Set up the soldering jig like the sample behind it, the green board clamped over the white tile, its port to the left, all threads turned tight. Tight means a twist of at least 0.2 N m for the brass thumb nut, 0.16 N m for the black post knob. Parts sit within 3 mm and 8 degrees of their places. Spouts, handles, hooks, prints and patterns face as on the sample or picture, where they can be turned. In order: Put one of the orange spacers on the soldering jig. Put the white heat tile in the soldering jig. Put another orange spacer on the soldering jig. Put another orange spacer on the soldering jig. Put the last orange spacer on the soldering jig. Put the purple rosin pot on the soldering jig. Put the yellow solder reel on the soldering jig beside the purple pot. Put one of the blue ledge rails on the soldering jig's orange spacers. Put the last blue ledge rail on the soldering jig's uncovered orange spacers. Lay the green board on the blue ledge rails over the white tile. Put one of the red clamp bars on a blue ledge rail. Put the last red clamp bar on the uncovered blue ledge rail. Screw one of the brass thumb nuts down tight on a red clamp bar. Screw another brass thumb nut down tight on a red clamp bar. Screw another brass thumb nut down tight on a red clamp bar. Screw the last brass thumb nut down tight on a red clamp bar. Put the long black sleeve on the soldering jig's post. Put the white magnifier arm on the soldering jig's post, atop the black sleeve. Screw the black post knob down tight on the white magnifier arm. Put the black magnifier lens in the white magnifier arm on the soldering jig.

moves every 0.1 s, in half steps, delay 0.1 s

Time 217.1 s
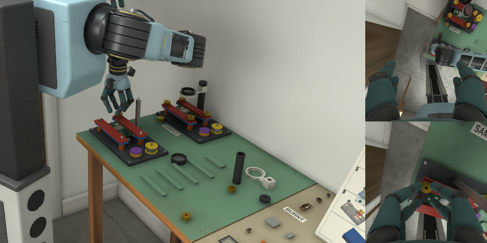C527 R458670602500600500592500460015t518484631i519516631m481515631r481484631e512597551 L442581612500600500586500449112t519566631i519434631m481434631r481566631e367539616

R511500496500342500500
R510498500500342500500
R510500503500342500500
R513498506500342500500
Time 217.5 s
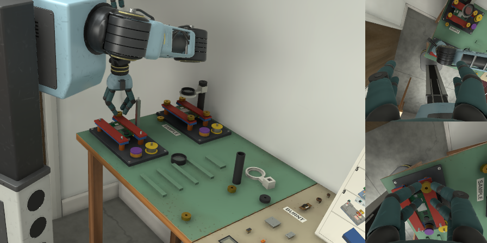C527 R459670602500600500590500544016t518484631i519516631m481516631r481484631e513594551 L442581612500600500586500449112t519566631i519434631m481434631r481566631e367539616

R515500504500342500500
R517498508500342500500
R517498511500344500500
R512498514500360500500
